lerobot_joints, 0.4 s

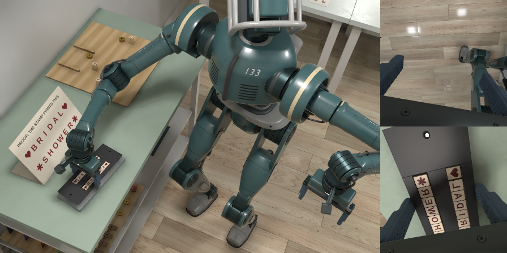R joints 52 31 -48 71 -128 96 19, 553 -259 51, 1 -1 -100, 11 -99 1, 87. L joints -42 84 68 120 100 -115 27, 296 433 302, 0 0 -100, 0 -100 0, 110. Torso joints 381. Base. Camera 1044 499 1456, -50 -35 -79, -63 78 5
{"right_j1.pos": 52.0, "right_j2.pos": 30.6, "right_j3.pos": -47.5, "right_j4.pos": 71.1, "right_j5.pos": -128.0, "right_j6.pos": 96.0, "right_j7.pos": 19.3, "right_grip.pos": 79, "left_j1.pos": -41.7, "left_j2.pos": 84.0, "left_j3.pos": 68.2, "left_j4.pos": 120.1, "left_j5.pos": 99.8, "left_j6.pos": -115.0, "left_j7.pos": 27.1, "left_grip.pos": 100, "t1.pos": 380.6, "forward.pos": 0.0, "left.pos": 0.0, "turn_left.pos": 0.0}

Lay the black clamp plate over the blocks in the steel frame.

{"right_j1.pos": 51.5, "right_j2.pos": 30.3, "right_j3.pos": -47.8, "right_j4.pos": 70.4, "right_j5.pos": -128.3, "right_j6.pos": 95.0, "right_j7.pos": 19.1, "right_grip.pos": 71, "left_j1.pos": -41.7, "left_j2.pos": 83.9, "left_j3.pos": 68.2, "left_j4.pos": 120.1, "left_j5.pos": 99.8, "left_j6.pos": -115.0, "left_j7.pos": 27.1, "left_grip.pos": 100, "t1.pos": 380.6, "forward.pos": 0.0, "left.pos": 0.0, "turn_left.pos": 0.0}
